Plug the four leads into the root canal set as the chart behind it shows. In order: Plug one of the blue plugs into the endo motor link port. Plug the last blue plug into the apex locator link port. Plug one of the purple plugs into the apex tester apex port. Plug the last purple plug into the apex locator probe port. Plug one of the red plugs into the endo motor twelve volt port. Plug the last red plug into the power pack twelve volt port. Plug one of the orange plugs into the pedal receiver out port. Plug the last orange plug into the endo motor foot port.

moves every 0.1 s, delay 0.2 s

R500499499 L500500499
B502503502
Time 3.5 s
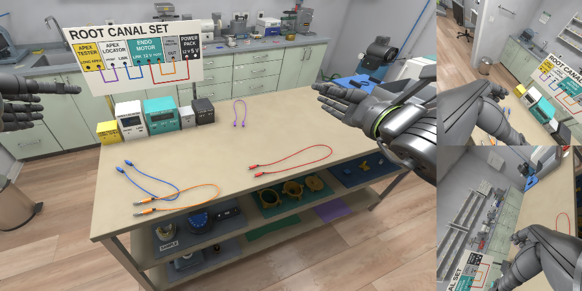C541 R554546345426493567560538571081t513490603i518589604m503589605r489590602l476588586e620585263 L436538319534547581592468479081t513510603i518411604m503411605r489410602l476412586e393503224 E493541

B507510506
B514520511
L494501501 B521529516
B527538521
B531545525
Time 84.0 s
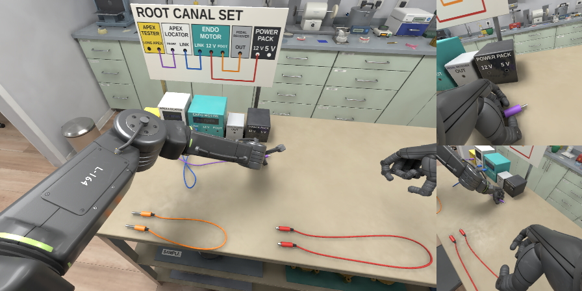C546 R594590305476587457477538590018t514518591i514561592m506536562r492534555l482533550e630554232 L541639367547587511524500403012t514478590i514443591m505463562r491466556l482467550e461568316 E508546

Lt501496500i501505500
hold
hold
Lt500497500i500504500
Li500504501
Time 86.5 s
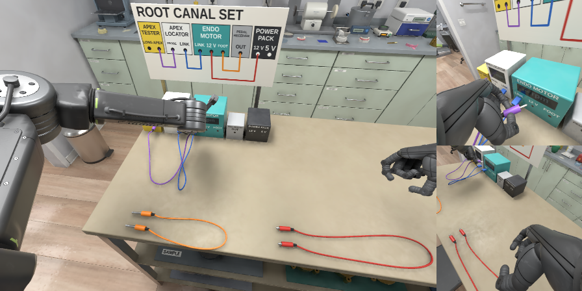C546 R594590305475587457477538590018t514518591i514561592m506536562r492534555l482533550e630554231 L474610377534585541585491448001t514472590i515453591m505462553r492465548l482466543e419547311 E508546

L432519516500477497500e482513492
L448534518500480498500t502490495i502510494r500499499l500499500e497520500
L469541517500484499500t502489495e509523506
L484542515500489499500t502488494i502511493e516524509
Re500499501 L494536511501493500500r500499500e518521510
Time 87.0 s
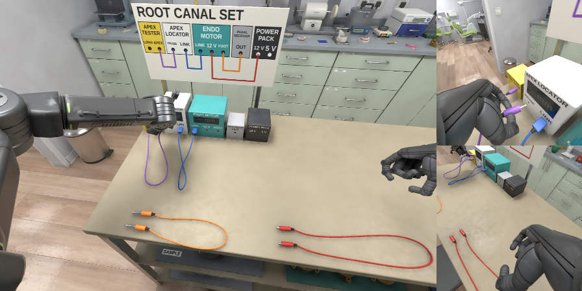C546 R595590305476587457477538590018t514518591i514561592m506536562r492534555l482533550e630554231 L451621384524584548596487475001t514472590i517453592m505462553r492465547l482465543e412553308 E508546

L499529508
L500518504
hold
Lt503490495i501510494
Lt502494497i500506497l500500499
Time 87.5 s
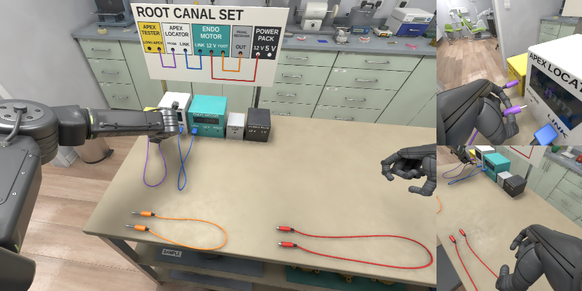C546 R594590305476587457477538590018t514518591i514561592m506536562r492534555l482533550e630554231 L450630387522584550597487479001t514471590i517453592m505462553r492464547l482465543e417559310 E508546

Lt502495498i500505498
hold
Li501505497
L499499500499500500500
L498499502497501500500
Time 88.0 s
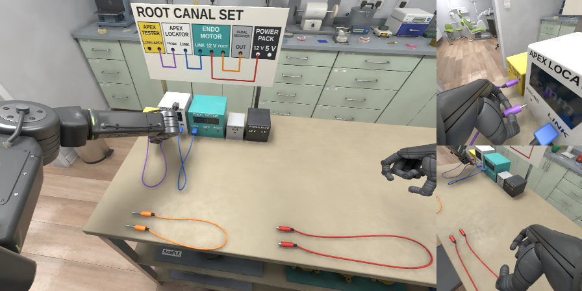C546 R594590305476587457477538590018t514518591i514561592m506536562r492534555l482533550e630554231 L450631387522584550597487479002t515472590i515453592m505462553r492464547l481465542e417559311 E508546

L498499503496501500500
L497499503495501501500
L498499503495501501500
L498499502495500501500
L498499502496500501500
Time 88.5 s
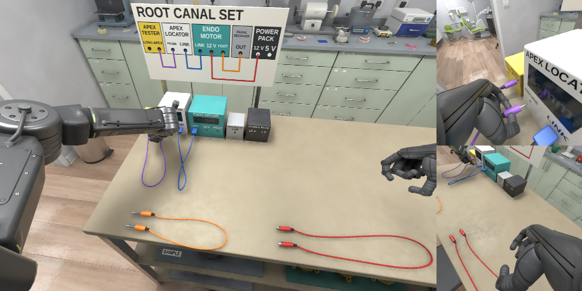C546 R594590305476587457477538590018t514518591i514561592m506536562r492534555l482533550e630554231 L449631388522586545597487479002t515472590i515453592m505462553r492464547l481465542e418559311 E508546

L498499502497500501500
L498499503
L499499504
L499499504
L500499503
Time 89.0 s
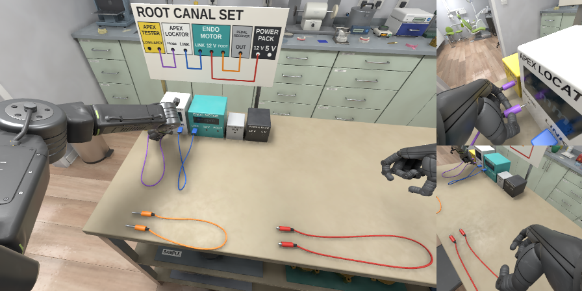C546 R594590305476587457477538590018t514518591i514561592m506536562r492534555l482533550e630554231 L449631390521589542597487479002t515472590i515453592m505462553r492464547l481465542e420559312 E508546

L501499502499495500500
L503499501499491500500
L503499500499491500500
L502499499499494500500
Li501506497
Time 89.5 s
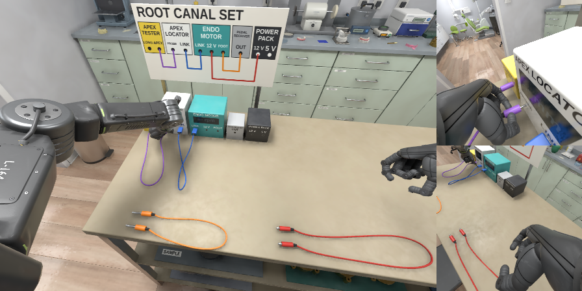C546 R594590305476587457477538590018t514518591i514561592m506536562r492534555l482533550e630554231 L450630391517589542598487487002t515472590i515453592m505462553r492464547l481465542e423560313 E508546

L499500499t500495498
hold
hold
hold
L500499502
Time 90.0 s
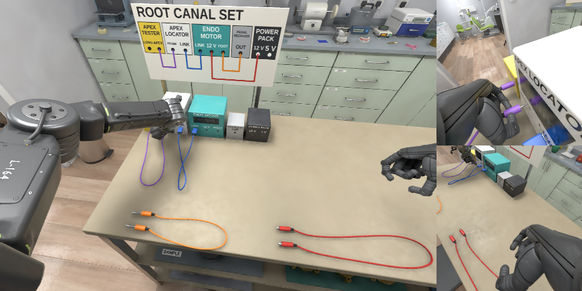C546 R594590305476587457477538590018t514518591i514561592m506536562r492534555l482533550e630554231 L450630391517589542598487489002t514472590i515453592m505462553r492464547l481465542e424560313 E508546

L500499505499500500500t501491496i502509495l500500501
L500499507t501488494i502512493
L501499508t502485492i503514491
L501499508t503483491i503516489
L502499509t504481489i503518486
L501499510t506479487i505520484
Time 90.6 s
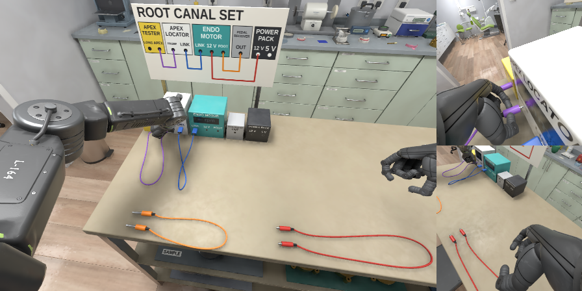C546 R594590305476587457477538590018t514518591i514561592m506536562r492534555l482533550e630554232 L450630393517590541598487489001t512471590i516453592m505462553r492464547l481465543e427561314 E508546

L501500511t506477485i505522482
Lt507477484i506523481
hold
hold
hold
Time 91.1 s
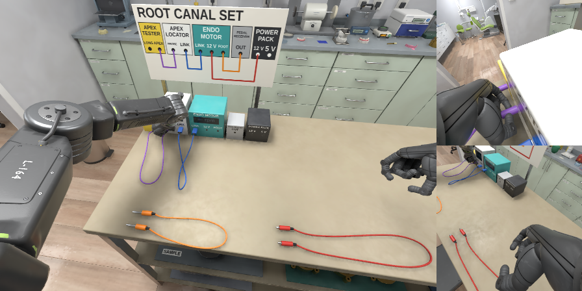C546 R594590306476587457477538590018t514518591i514561592m506536562r492534555l482533550e630554233 L450630396517590541599487489000t511470589i515453592m505462553r492464547l481465543e429562316 E508546

L499500502
L499500499
L499500497
L499500496
Le499497500
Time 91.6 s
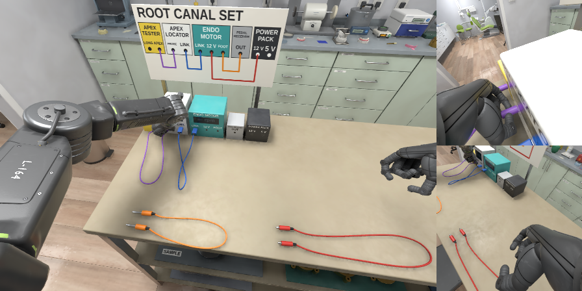C546 R594590306475587457477538590018t514518591i514561592m506536562r492534555l482533550e630554232 L450630395517590541599487489000t512470589i515452592m505462553r492464547l481465543e428562315 E508546

L499499497
Lt505478485i505521483
Lt503482489i504518487m500499499r499499499l500499499
Lt502487493i503514491m500499498r499499498
Lt502488493i502513491r500500499
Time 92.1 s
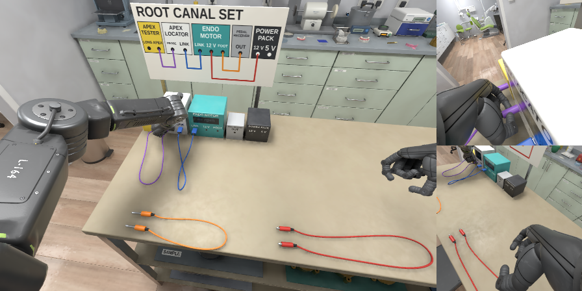C546 R594590305476587457477538590018t514518591i514561592m506536562r492534555l482533550e630554231 L450630394517590541598487489000t513470590i516453592m505462553r492464547l481465543e427560314 E508546

Lt501494497i501507496m500501500
Lt500499500i500501500m500501501r500500501l500501501
Lt500501500i500499500r500500501
Lt500501500i500498500m500500501
Lt500502499i499498499
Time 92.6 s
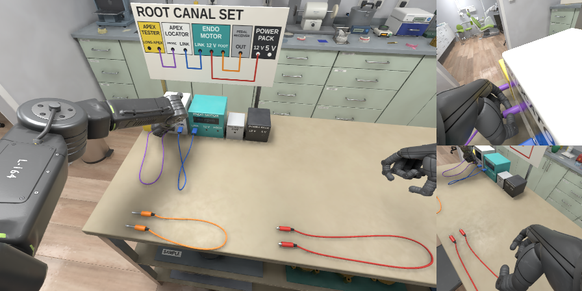C546 R594590305475587457477538590018t514518591i514561592m506536562r492534555l482533550e630554231 L450630394517590541598487489004t513473590i516451593m505462552r492463547l481465543e427560314 E508546

Lt500502499i499498499
Lt501505500i499495499m500501504r500502502l501501502
Lt501503501m500501506r500501503
Lt501501501m500501507r500502505l501501505
Lm500500505r500501503l500500503
L498494496m500500504r500500502l500500502
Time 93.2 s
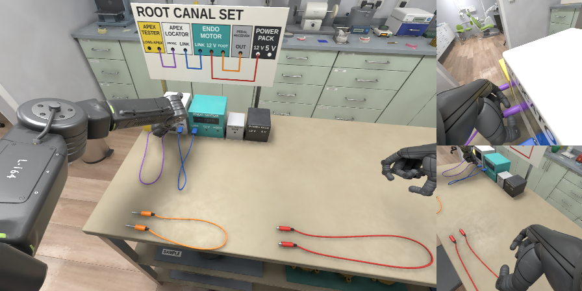C546 R594590305476587457477538590018t514518591i514561592m506536562r492534555l482533550e630554231 L450630394517590541598487489009t514477590i515446591m505464557r492465549l481466545e427560314 E508546

L496484490r500500502l500500501
L492475482500505499500l500500501
L487470471499515498500
L485470463498524497500r500500502l501500501e442473472
L484473459497531496500
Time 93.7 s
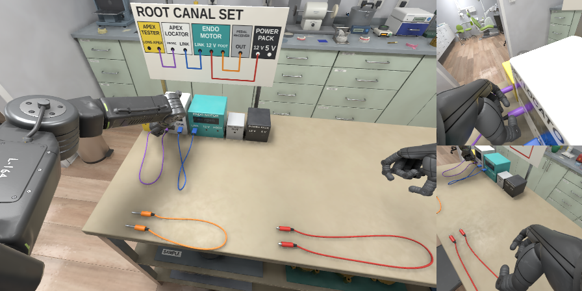C546 R594590305475587457477538590018t514518591i514561592m506536562r492534555l482533550e630554231 L449625390518590541598486486009t514476591i515445591m505464562r492466553l481466548e419556311 E508546

L485476459496535496500t499506500i499494500
L486479461496536497500l500500501
L488481464496537497500t500505500
L489482466496537497500l500501501
L489482468496538497500r500501500
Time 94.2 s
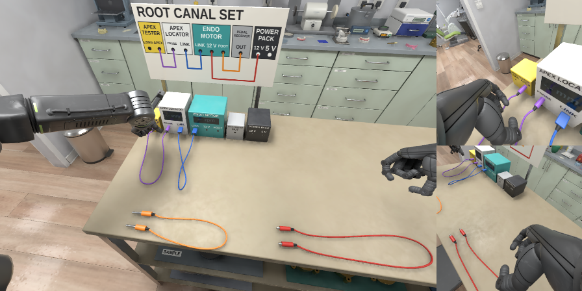C546 R595590305475587457477538590018t514518591i514561592m506536562r492534555l482533550e630554232 L444615375537590525582481446016t513481591i514440591m505464562r492466555l482466549e396549296 E508546

L489482468495538498500e472498465
L489482469495537499500e477498468
L490482469495537499500e482499473
L490483469495537499500e484501474
L491482469495538499500
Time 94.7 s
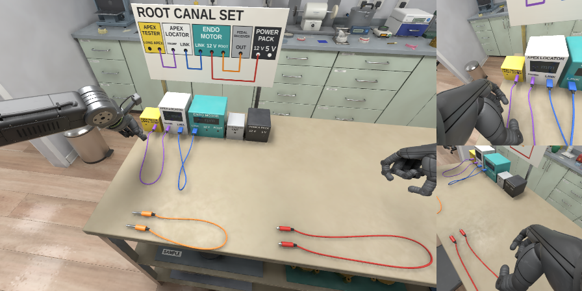C546 R595590305475587457477538590018t514518591i514561592m506536562r492534555l482533550e630554232 L440607360544590494540474412018t514482591i514439591m505464562r492467555l482467550e384549282 E508546

L491482468495538500500
L491481467495538501500
L491480465496537501500
L490480463496537502500
L490480462496534502500
